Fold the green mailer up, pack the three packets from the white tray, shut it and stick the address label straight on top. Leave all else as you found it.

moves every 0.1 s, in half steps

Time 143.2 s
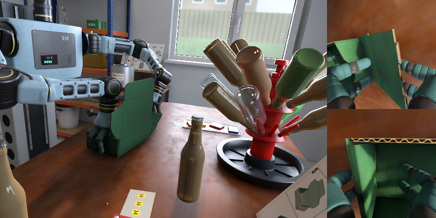C517 R454592430496600491543509590063t519460624i519540624m481540624r481460624e398532385 L485585492470588463555547569033t519525609i519475609m481475609r481525609e466509574

Ri500507501 L488456450488442506500
L483442450486460507500
Rm500504501 L479432446484478508500
L473434440488492506500
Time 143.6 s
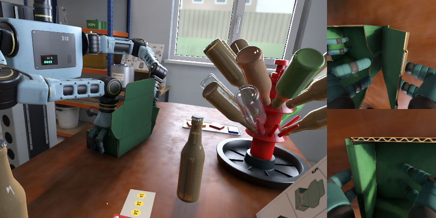C517 R454592430496600491543510590063t519460624i519540624m481540624r481460624e398532385 L482576484476584451537555575034t519525609i519475609m481475609r481525609e464507577

L469436435491498505500
Ri500508501 L465446428
L462456427
L471472445
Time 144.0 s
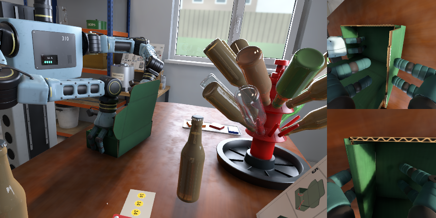C517 R454592430496600491543510590063t519460624i519539623m481540623r481460624e398532385 L477568473475582449536557574034t519526610i519475609m481475609r481526610e467505573

Ri500508501 L482484466
hold
Ri500508501 Lr500499499
Lt500499499
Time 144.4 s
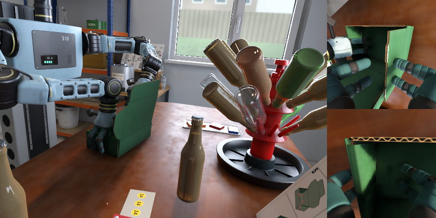C517 R454593430496600491543510590063t519460624i519540623m481540623r481460624e398532385 L475566470475582448536557574034t519526610i519475609m481475609r481525610e469504570

hold
L505496522500502500500t500509508i500490508m500490508r500510508
L517490563499506498500t500511509r500512510
Ri500508501 L529490604498506496500t500512509r500513510
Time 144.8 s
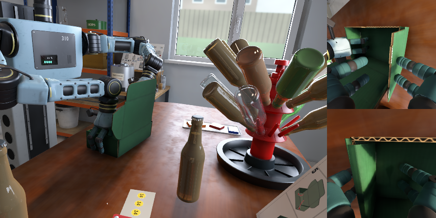C517 R454593430496600491543509590064t519460624i519540623m481540623r481460624e398532385 L477565475475582448537557573050t519534617i519468616m481468615r481534617e467504573

L539498626500506496500t500508505r500509506
L545510634502506495500t500501500
L550524632506504495500t500497498r500498498
L554542625509502495500r500495497
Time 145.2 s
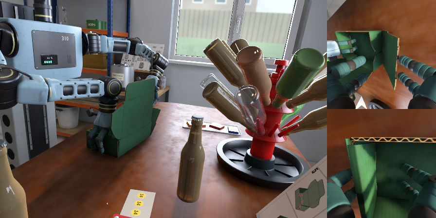C517 R454593430496600491543510590064t519460624i519540623m481540623r481460624e398532385 L484567496476583449541556572054t519536618i519466617m481466617r481538620e457506585

L554564616512502496500
L538580582512500496500
Rm500503502 L514590531513500495500e511506492
Ri500508502 L489570483511500494500e523502479
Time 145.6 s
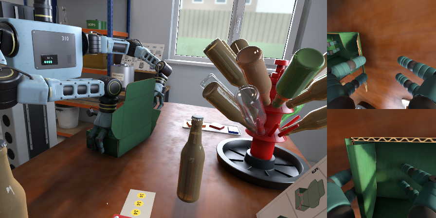C517 R454593430496600491543510590063t519460624i519540623m481540623r481460624e398532385 L490579508478586454542551575053t519535617i519466617m481466617r481535618e454508588

L477528456511500494500
L471488445
L471464441505500497500
L470458439505500497500
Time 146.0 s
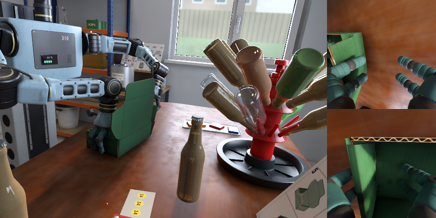C517 R454592430496600491543510590063t519460624i519540624m481540624r481460624e398532385 L486579499479588458543547577053t519535617i519466617m481466617r481535618e458507585

L469460435505500497500
L468464433505500497500
L466472430505500497500
Re506504508 L465480428509500495500e539480448
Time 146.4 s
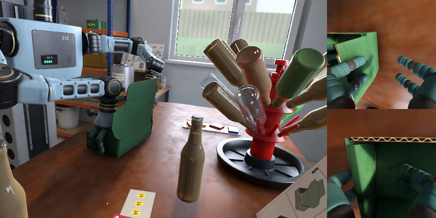C517 R454592430496600491543510590063t519460624i519539624m481540624r481460624e398532385 L481573489481590461544544579053t519535617i519466617m481467617r481535617e462506580

L463488425514500493500
Ri500509501 L464502426518500491500
L466516430518500491500m500497501
L469536437520500490500
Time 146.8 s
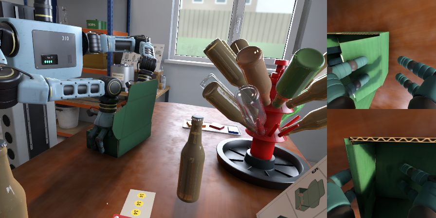C517 R454592430496600491543510590063t519460624i519539624m481539624r481460624e399532385 L475574478485594469545534582049t519535617i519469616m481470616r481535617e469502569

Rm500505501 L475554448525500487500i500496501m500493502
Ri500510501 L485566467527502486500i500495502
L495574491528500485500i500495502m500494502
L501564506523500488500i500496501m500497501
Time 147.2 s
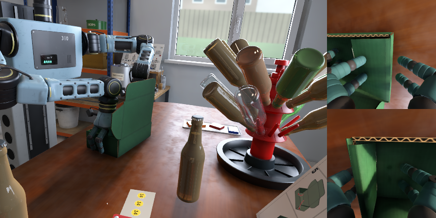C517 R454592430496600491543509590064t519460624i519541623m481541624r481460624e398532385 L473584473492598483548519586053t519535617i519465617m481464618r481535617e475503555

L503542510514500493500m500500499
Ri500508501m500503501 Lm500501499
L501508502m500501499
Lm500501500
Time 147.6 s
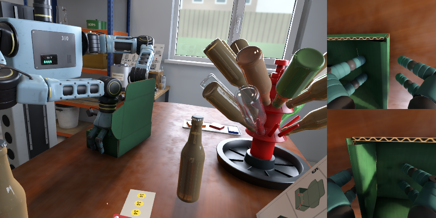C517 R454592430496600491543509590064t519460624i519541623m481541623r481460624e398532385 L473588474494599487548514587054t519535617i519465618m481465617r481535617e475504552

hold
Rm500502501
Lt500493495r500493495
Ri500507501 L497504504500498491500i500499500
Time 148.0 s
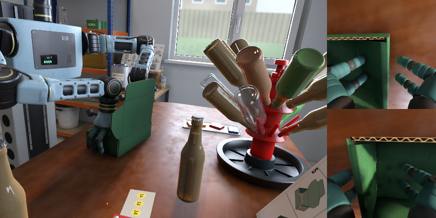C517 R454592430496600491543509590064t519460624i519541623m481541623r481460624e398532385 L473588474494599487548514587050t519532615i519465618m481465618r481532616e476504551

L495508507501494479500t500494495i500499500r500494495
L492512511501492472500t500496497i500500501r500496496
Rm500502502 L487514509500492470500t500497497i500500501r500497497e501512502
Ri500507502e506504508 L484512508500494469500i500501500e491578522
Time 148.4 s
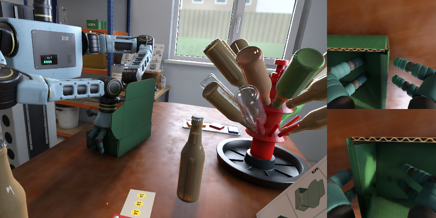C517 R454593430496600491543509590064t519460624i519540623m481541623r481460624e398532385 L472589475509599488546507588045t519526611i519464618m481466618r481527611e476504551

L489512510498494470500t500497498i500501500r500497498e479624538
L498508513499492476500t500496499i500501500r500497499e476618540
Rm500501502 L505504513r500496499e479576529
L506502511t500495500e486540516
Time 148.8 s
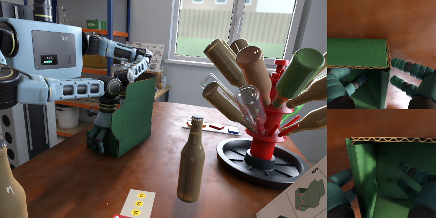C517 R454592430496600491543509590064t519460624i519540624m481540624r481460624e398532385 L471590477521597487544502590042t519522609i519464618m481466618r481523610e473520557

Rm500502501 L505502509t500495500r500494500e493514508
L504502507t500495500i500501500r500495500e497504506
L504502507t500495500r500495500
Ri500507501 L504502507t500495500i500501500r500494500
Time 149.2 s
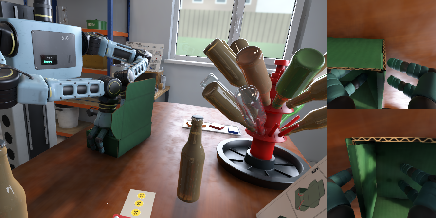C517 R454592430496600492543509590064t519460624i519540624m481540624r481460624e398532385 L472591478521597488543502590037t519516609i519463619m481466618r481518609e472522558

Lt500495500r500495500
Rm500501501 L503502505t500495500i500501500r500495500
L503502505t500495500r500495500
L504502507t500495500r500495500
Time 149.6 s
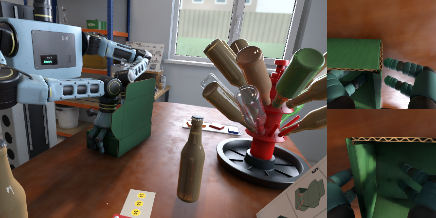C517 R454592430496600492543509590064t519460624i519540624m481540624r481460624e398532385 L472591478521597488543502590031t519510609i519462619m481466618r481512609e472522559

Lt500495500i500501500r500495500
Lt500495500r500495500
Lr500495500
L501500502t500499499i500505499m500504499r500498498
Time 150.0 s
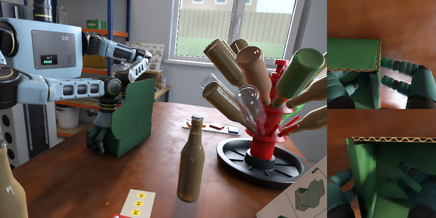C517 R454592430496600491543509590064t519460624i519540624m481540624r481460624e399532385 L473591479521597488543502590027t519505610i519462619m481465618r481507609e471522559

Lt500494494i500521494m500518494r500491491
Ri500507501 Lt500490489i500534485m500530485r500485483
Lt500488487i500536481m500533481r500483481
Lt500489489i500531483m500527484r500485485
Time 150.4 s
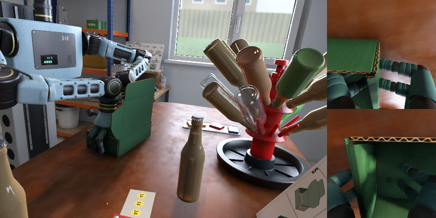C517 R454592430496600492543509590063t519460624i519539624m481540624r481460624e398532385 L473591479521597487544502590003t519501604i519482614m481481613r481500602e471522560

Rm500501501 Lt500491493i500520490m500520489r500488490
Ri500508501 Lt500487494i500520478m500518481r500482490
Rm500502501 Li500520477
L496500497
